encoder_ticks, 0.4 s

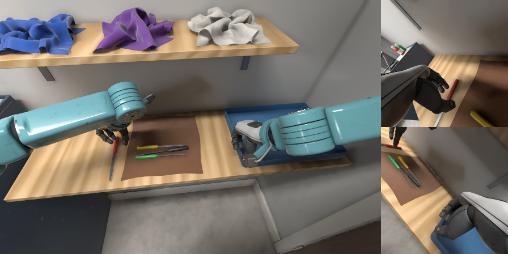R joints 118 54 -125 139 42 -64 91, 430 -184 82, 0 0 -100, 99 17 0, 22, tips 15 28 124, 21 65 126, 4 66 125. L joints 82 26 -83 96 46 -115 127, 535 181 53, 0 0 -100, -43 -90 0, 31, tips 15 -23 125, 21 -70 126, 4 -70 125. Torso joints 257. Base. Camera 167 -9 490, 67 -8 -74, -12 -99 0
3392,2657,625,3631,2522,1322,3082,22,15,28,124,21,65,126,4,66,125,2983,2341,1102,3143,2566,738,3495,31,15,-23,125,21,-70,126,4,-70,125,257,0,0,2048

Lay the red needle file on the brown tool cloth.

3391,2657,625,3630,2521,1323,3081,22,15,28,124,21,65,125,4,66,125,3030,2321,1040,3058,2671,734,3638,31,15,-23,125,21,-70,126,4,-70,125,257,0,0,2048
